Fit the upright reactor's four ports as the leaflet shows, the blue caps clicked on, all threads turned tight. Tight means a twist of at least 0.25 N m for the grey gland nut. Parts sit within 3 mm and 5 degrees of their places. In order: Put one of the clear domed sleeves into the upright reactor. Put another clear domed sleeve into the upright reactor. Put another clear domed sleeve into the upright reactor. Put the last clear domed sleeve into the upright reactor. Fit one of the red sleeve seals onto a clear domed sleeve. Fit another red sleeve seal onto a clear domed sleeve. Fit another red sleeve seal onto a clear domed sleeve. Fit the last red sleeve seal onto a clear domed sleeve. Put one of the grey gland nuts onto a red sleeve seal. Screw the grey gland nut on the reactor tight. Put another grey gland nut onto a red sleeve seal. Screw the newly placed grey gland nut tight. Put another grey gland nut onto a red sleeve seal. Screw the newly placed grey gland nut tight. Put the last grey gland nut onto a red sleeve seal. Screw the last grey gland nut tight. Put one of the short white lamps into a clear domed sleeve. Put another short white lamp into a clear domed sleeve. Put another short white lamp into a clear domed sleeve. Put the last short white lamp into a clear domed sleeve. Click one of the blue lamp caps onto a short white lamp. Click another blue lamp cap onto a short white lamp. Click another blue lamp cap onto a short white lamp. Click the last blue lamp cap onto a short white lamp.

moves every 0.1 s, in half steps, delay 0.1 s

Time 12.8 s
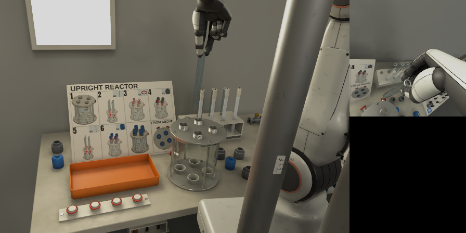C525 R530554493499600502542499591013t521550676i533584678m508585678r485561580l469559573e581500376

R508484395495524498500
R508484395496524497500
R508484400496524497500
R506488405495524498500
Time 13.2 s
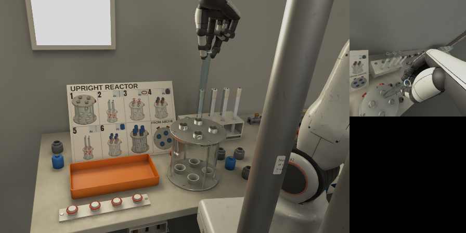C525 R531550473499600502557498582013t521550676i533583678m508585678r485561580l469559573e588501369

R506496417495522498500
R504514445495518498500
R503526474496512500500
R503522492496506500500
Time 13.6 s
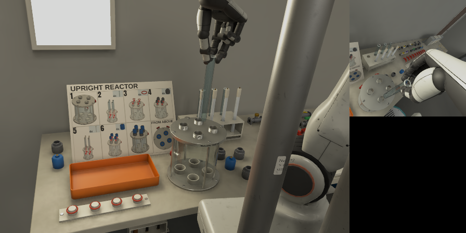C525 R532552457499600502569499572013t521550676i533583678m508585678r485561580l469559573e595503367

hold
hold
hold
hold
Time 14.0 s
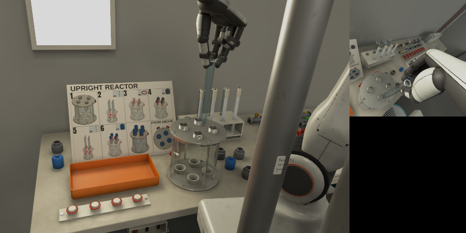C525 R532553457499600500569500572013t521550676i533583678m508585678r485561580l469559573e595503367

hold
R503500501
hold
R503500501
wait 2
R495514503
